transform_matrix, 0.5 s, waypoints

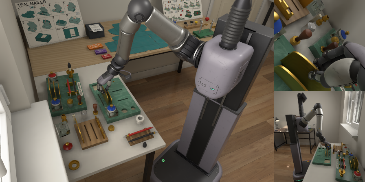R 316 -433 84, -5 -8 -100, 94 -33 -3, 0, tips 12 35 104, 19 45 105, 6 45 105, -8 36 46. Base. Camera 880 254 854, -58 -49 -65, -68 73 6
matrix: 0.330 0.942 -0.053 0.316 0.940 -0.334 -0.076 -0.433 -0.089 -0.025 -0.996 0.084; gripper: 0.000; thumb: 0.012 0.035 0.104; index: 0.019 0.045 0.105; middle: 0.006 0.045 0.105; ring: -0.008 0.036 0.046
base: 0.000 0.000 0.000

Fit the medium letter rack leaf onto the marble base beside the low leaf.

matrix: 0.334 0.943 -0.007 0.313 0.942 -0.334 -0.020 -0.438 -0.021 0.000 -1.000 0.076; thumb: 0.016 0.074 0.077; index: 0.015 0.025 0.094; middle: 0.003 0.024 0.090; ring: -0.008 0.036 0.047
